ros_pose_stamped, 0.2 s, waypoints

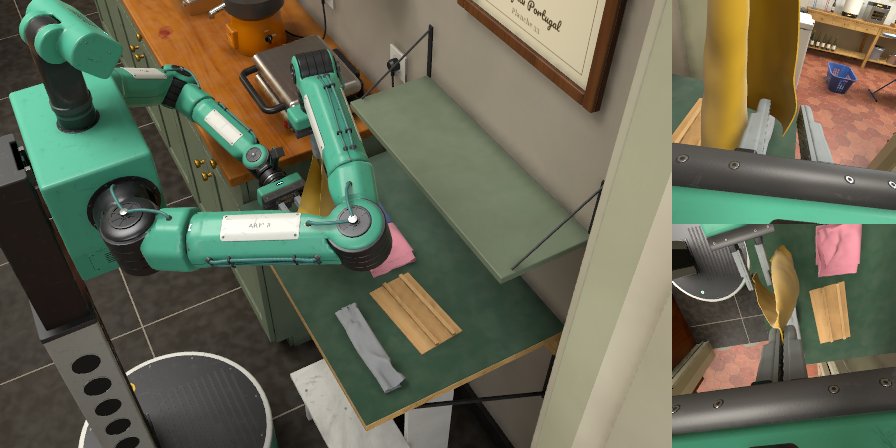R 490 -122 450, 0 3 -100, 100 0 0, 2. L 442 -96 238, 7 -99 -13, -100 -8 1, 28. Base. Camera 25 -1251 1504, 28 63 -72, 89 -45 -5
right_pose: {position: {x: 0.4897, y: -0.1218, z: 0.4500}, orientation: {x: -0.708, y: -0.706, z: -0.009, w: 0.012}}
right_gripper: {position: 0.0020}
left_pose: {position: {x: 0.4419, y: -0.0957, z: 0.2378}, orientation: {x: 0.554, y: -0.510, z: 0.481, w: 0.450}}
left_gripper: {position: 0.0277}
base: {forward: 0.0000, left: 0.0000, turn_left: 0.000}

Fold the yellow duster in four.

right_pose: {position: {x: 0.4896, y: -0.1208, z: 0.4502}, orientation: {x: -0.707, y: -0.707, z: -0.013, w: 0.013}}
right_gripper: {position: 0.0023}
left_pose: {position: {x: 0.4421, y: -0.0952, z: 0.2378}, orientation: {x: 0.554, y: -0.510, z: 0.481, w: 0.450}}
left_gripper: {position: 0.0177}
base: {forward: 0.0000, left: 0.0001, turn_left: 0.000}
